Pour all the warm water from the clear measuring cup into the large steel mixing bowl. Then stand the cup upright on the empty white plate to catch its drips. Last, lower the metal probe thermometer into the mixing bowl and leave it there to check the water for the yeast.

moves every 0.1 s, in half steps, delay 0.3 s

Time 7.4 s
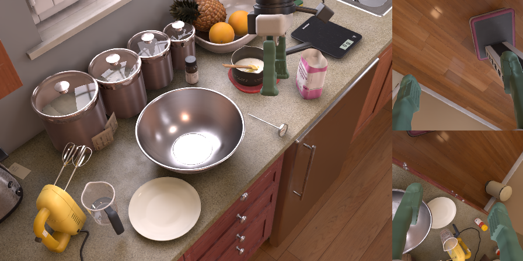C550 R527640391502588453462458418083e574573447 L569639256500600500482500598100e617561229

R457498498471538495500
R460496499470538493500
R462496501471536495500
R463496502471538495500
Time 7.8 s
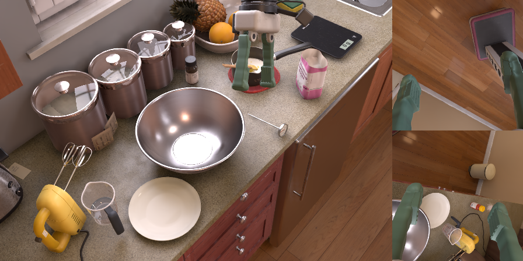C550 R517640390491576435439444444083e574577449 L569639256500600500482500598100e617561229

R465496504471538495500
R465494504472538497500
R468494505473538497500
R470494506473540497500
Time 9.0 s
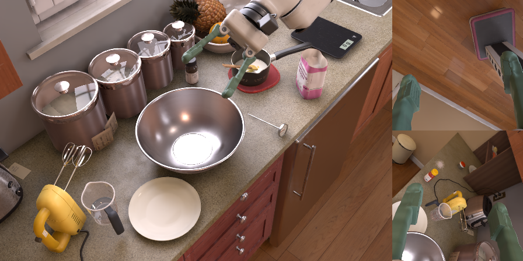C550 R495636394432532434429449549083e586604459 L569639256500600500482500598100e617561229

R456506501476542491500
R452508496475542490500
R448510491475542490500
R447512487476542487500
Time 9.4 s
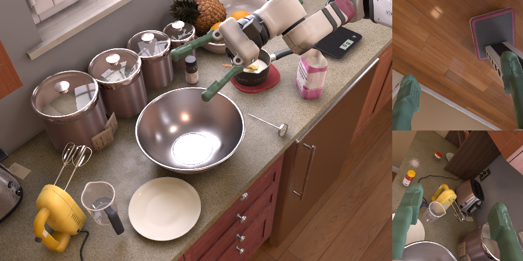C550 R487636395415524452447465577083e585637453 L569639256500600500482500598100e617561229

R447514482480542486500
R449516475482542485500
R449516469483544483500
R450516465485544482500
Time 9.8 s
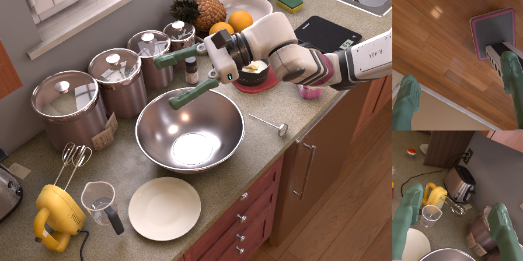C550 R475638393406526476471485595083e571664426 L569639256500600500482500598100e617561229

R454518459488544483500
R457518456490546482500
R460516451492546482500
R463516447493544481500
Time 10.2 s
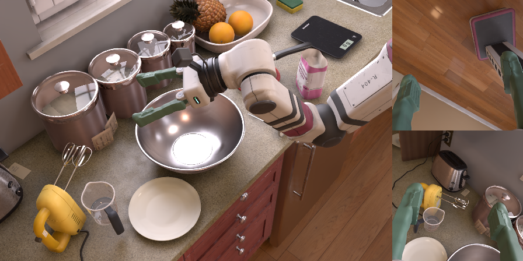C550 R464642385407536502502499600083e555669391 L569639256500600500482500598100e617561229

R468516450497540484500
R474514456498536488500
R481510464497528491500
R487508475497520492500
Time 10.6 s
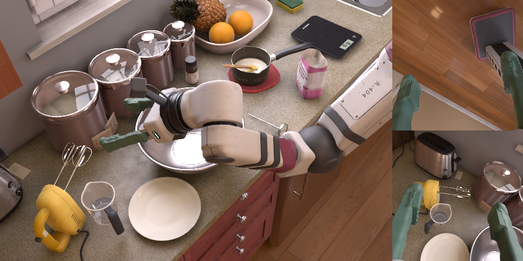C550 R455645373419550530535502594083e546659368 L569639256500600500482500598100e617561229

R493506486498512494500
hold
hold
hold
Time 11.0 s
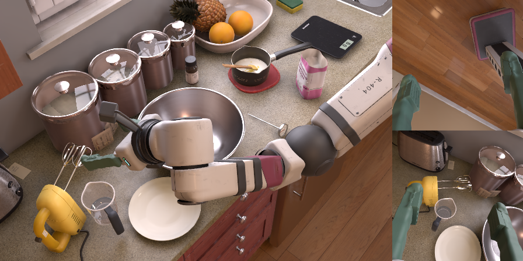C550 R451647366430555544553500585083e539647359 L569639256500600500482500598100e617561229

hold
R500502500 L500502500
R500510500e500510500 L500510500e500510500
R500520500e500520500 L500520500e502522499
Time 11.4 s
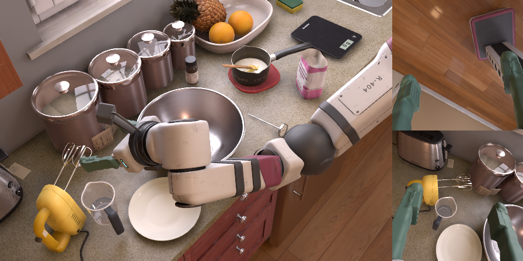C550 R451648365430556545554500584083e538646359 L569639256500600500482500598100e617561229

R500530500e500530500 L500528500e502532499
R500536500e500536500 L500536500e500536500
R500544500e502542499 L500544500e496538501
R500550500e503544501 L500550500e494538502
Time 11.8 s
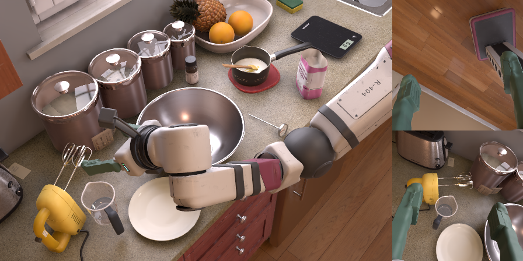C550 R451651365430556544554500584083e539648359 L569643256500600500482500598100e617563229

R501548502e503544501 L501548502e496538501
R501542502e500540500 L501540502e500540500
R500536500e497538499 L500534500e502540499
R500536500e497538499 L500536500e502540499
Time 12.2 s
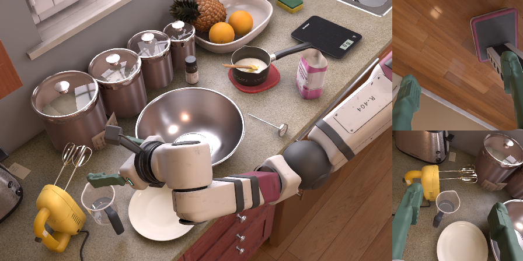C550 R451661365430556544554500584083e539657359 L569653256500600500482500598100e616572229

R500538500e500540500 L500540500e500540500
R500542500e500540500 L500542500e498540501
R500540500e500540500 L500540500e500540500
R500540500e500540500 L500540500e500540500
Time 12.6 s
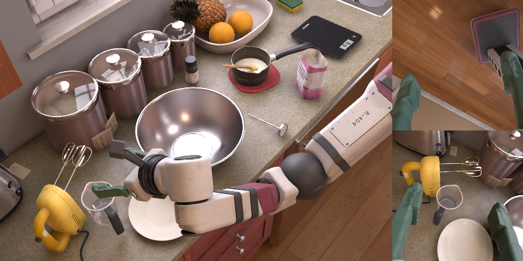C550 R451670365430556544554500584083e539666359 L569662256500600500482500598100e616581229

R500538500e500538500 L500538500e500540500
R501536502e500538500 L500536500e502540499
R501538502e500540500 L501538502e500540500
R500540500e500540500 L501540502e500540500
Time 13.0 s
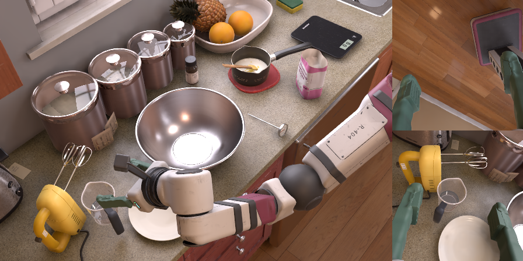C550 R451679365430556544554500584083e539675359 L569671256500600500482500598100e616590229

R500540500e500540500 L500540500e500540500
R500540500e500540500 L500540500e500540500
R500538500e500538500 L500538500e502540499
R500538500e500538500 L500538500e500540500
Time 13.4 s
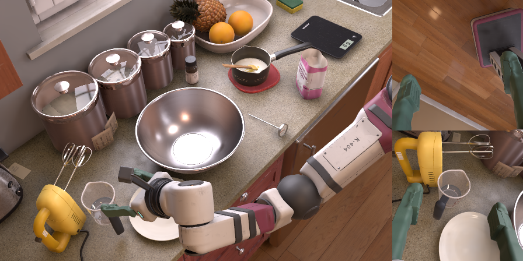C550 R451688366430556544554500584083e539684359 L569680256500600500482500598100e616598229

R500540500e500540500 L500540500e500540500
R500540500e500540500 L500538500e500540500
R500538500e500538500 L500538500e500540500
R500534500e497536499 L500534500e502540499
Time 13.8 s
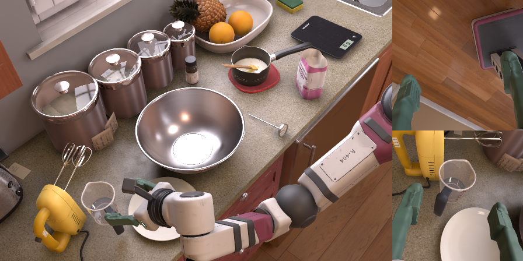C550 R451697365430556544554500584083e539693359 L569688256500600500482500598100e616607229

R501526502e496534499 L501526502e506540498
R501516502e497522499 L501516502e506528498
L500508500e502512499
Le498500501
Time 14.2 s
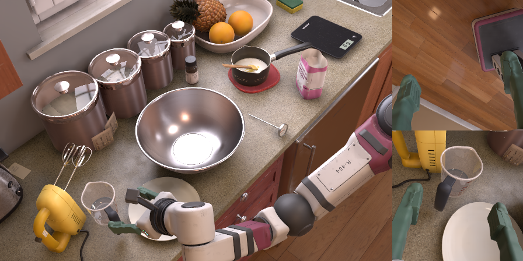C550 R451705365430556544554500584083e539702359 L569696256500600500482500598100e617616229

hold
hold
hold
E499499
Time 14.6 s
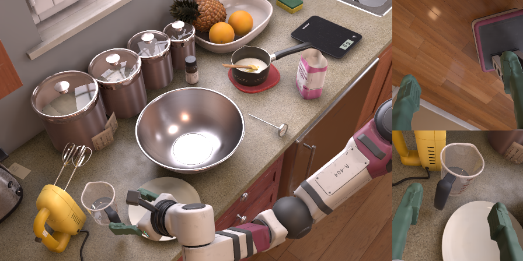C550 R451706366430556544554500584083e538705359 L569698256500600500482500598100e617620229

E493484
E481460
E471438
E469433
E477450
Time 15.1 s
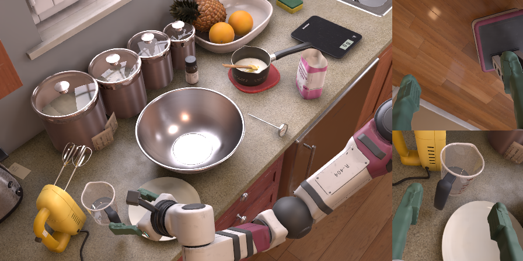C550 R451706366430556544554500584083e538705359 L569698256500600500482500598100e617620229

hold
hold
hold
hold
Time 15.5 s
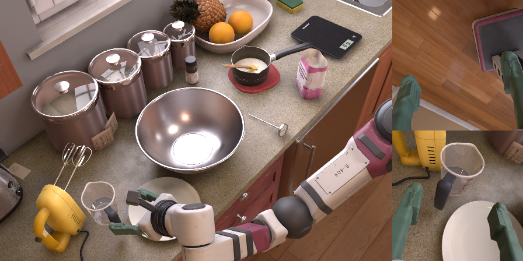C550 R451706366430556544554500584083e538705359 L569698256500600500482500598100e617620229

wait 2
R490510507
R476522515
R461534525
R450540533
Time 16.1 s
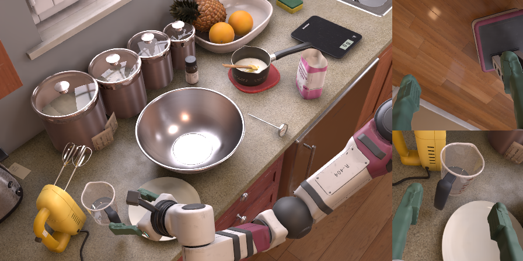C550 R451706366430556544554500584083e538705359 L569698256500600500482500598100e617620229

R446544535
R447542532501500502500
R456534528
R466526522500498500460
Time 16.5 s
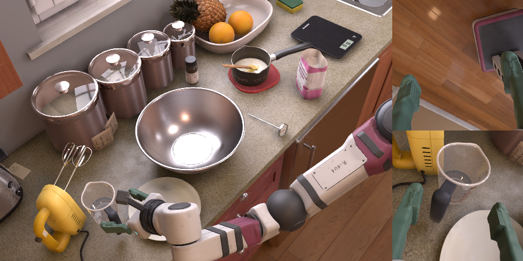C550 R443713371430556545554500584083e535703363 L569698256500600500482500598100e617620229

R476518515500498500460
R485512510500500500460
hold
R498502501
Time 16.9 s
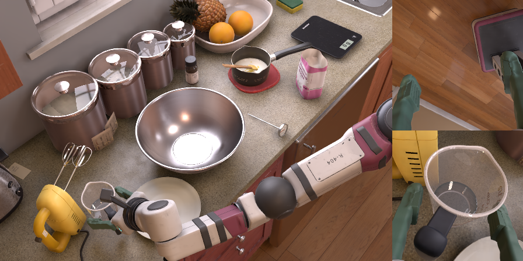C550 R433721377430556545554499584083e530695366 L569698256500600500482500598100e617620229

R501502502500500500460
R501500502500500500460
R500500500500500500490
R500500500500500500490
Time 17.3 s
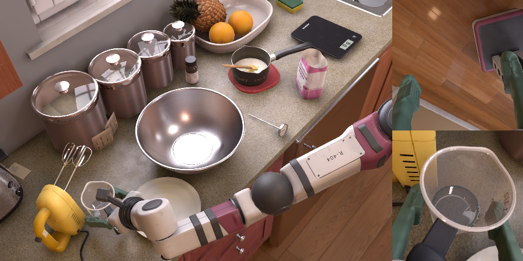C550 R431723378430556545554500584072e528692366 L569698256500600500482500598100e617620229

R500500500500500500490
hold
hold
hold
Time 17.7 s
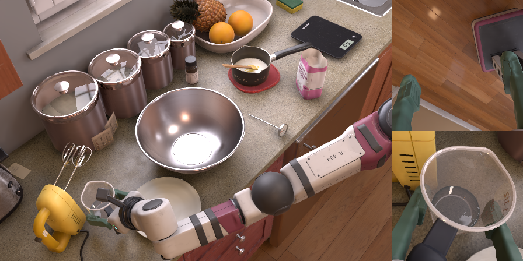C550 R431723378430556545554499584066e528692366 L569698256500600500482500598100e617620229

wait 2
R500492500
R500484500
R504470498
R508458498
R513446500497498499500
R515436503
R522432511498496496500
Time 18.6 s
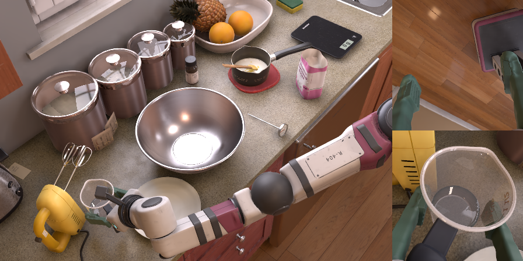C550 R431719378430556545554499584066e528692366 L569698256500600500482500598100e617620229

R526430520495492496500
R531430533495490494500
R533432546494488492500
R533438555491486491500
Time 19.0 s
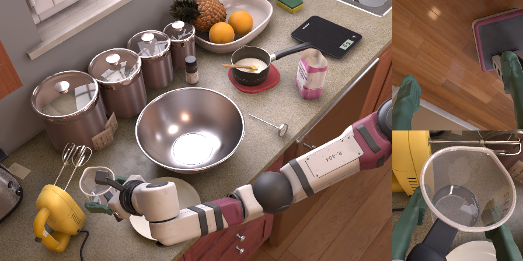C550 R435707379430557543552500585066e529695368 L569698256500600500482500598100e617620229

R534442561490484489500
R534448566490482489500
R538454568490482489500
R545464569492484489500
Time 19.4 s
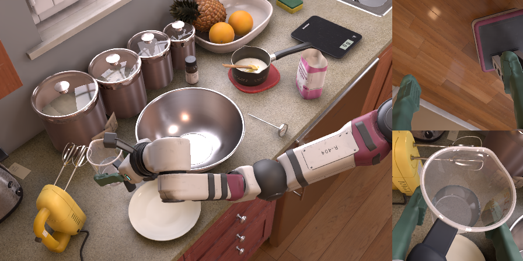C550 R442692388430563532544503590066e527695378 L569698256500600500482500598100e617620229

R551474568492484489500
R557488563491484491500
R565502556491488491500
R573516545493492490500
